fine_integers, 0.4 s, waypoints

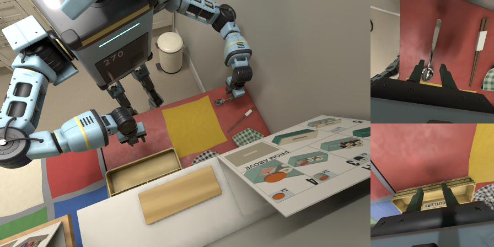R 395 -192 135, 16 -6 -99, 34 94 0, 46. L 493 356 56, 1 -1 -100, 94 -33 1, 40. Base. Camera 666 -180 964, -22 24 -94, 66 75 4
39509,-19191,13543,5144,29283,-429,4577,49332,35589,5608,25506,18087,31,3978,0,0,0

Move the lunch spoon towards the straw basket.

39514,-19216,13534,5149,29285,-424,4577,49120,35505,4671,25422,18201,45,3578,-7,-11,3
